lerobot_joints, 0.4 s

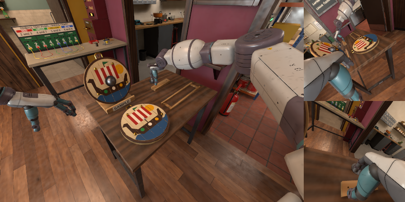R joints 126 42 -118 68 79 -40 45, 971 -371 893, -1 1 -100, 99 -12 -1, 61, tips 21 17 153, 30 98 154, 6 98 155. L joints -31 126 44 102 136 -40 -54, 707 238 971, 0 0 -100, -30 96 0, 119, tips 21 14 152, 30 -130 154, 6 -130 154. Torso joints 422. Base. Head -23 41. Camera 219 -33 1383, 70 -29 -65, -39 -92 0
{"right_j1.pos": 125.6, "right_j2.pos": 41.7, "right_j3.pos": -118.2, "right_j4.pos": 67.7, "right_j5.pos": 78.6, "right_j6.pos": -40.4, "right_j7.pos": 44.7, "right_grip.pos": 51, "right_thumb_x.pos": 21.4, "right_thumb_y.pos": 17.5, "right_thumb_z.pos": 153.1, "right_index_x.pos": 29.5, "right_index_y.pos": 98.5, "right_index_z.pos": 154.3, "right_middle_x.pos": 5.8, "right_middle_y.pos": 98.5, "right_middle_z.pos": 154.9, "left_j1.pos": -31.0, "left_j2.pos": 126.2, "left_j3.pos": 44.4, "left_j4.pos": 102.2, "left_j5.pos": 135.7, "left_j6.pos": -39.9, "left_j7.pos": -54.1, "left_grip.pos": 100, "left_thumb_x.pos": 21.4, "left_thumb_y.pos": 13.6, "left_thumb_z.pos": 151.9, "left_index_x.pos": 29.9, "left_index_y.pos": -129.7, "left_index_z.pos": 153.6, "left_middle_x.pos": 5.8, "left_middle_y.pos": -130.2, "left_middle_z.pos": 154.5, "t1.pos": 422.5, "forward.pos": 0.0, "left.pos": 0.0, "turn_left.pos": 0.0, "pan.pos": -22.8, "tilt.pos": 40.8}

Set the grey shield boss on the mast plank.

{"right_j1.pos": 119.9, "right_j2.pos": 28.4, "right_j3.pos": -115.9, "right_j4.pos": 41.4, "right_j5.pos": 82.9, "right_j6.pos": -44.8, "right_j7.pos": 46.0, "right_grip.pos": 51, "right_thumb_x.pos": 21.6, "right_thumb_y.pos": 17.5, "right_thumb_z.pos": 153.2, "right_index_x.pos": 29.5, "right_index_y.pos": 98.5, "right_index_z.pos": 154.2, "right_middle_x.pos": 5.9, "right_middle_y.pos": 98.7, "right_middle_z.pos": 154.9, "left_j1.pos": -30.9, "left_j2.pos": 126.1, "left_j3.pos": 44.5, "left_j4.pos": 102.2, "left_j5.pos": 135.8, "left_j6.pos": -39.9, "left_j7.pos": -54.1, "left_grip.pos": 100, "left_thumb_x.pos": 21.4, "left_thumb_y.pos": 13.5, "left_thumb_z.pos": 151.9, "left_index_x.pos": 29.9, "left_index_y.pos": -129.6, "left_index_z.pos": 153.6, "left_middle_x.pos": 5.8, "left_middle_y.pos": -130.1, "left_middle_z.pos": 154.5, "t1.pos": 421.8, "forward.pos": 0.0, "left.pos": 0.0, "turn_left.pos": 0.0, "pan.pos": -22.8, "tilt.pos": 40.8}
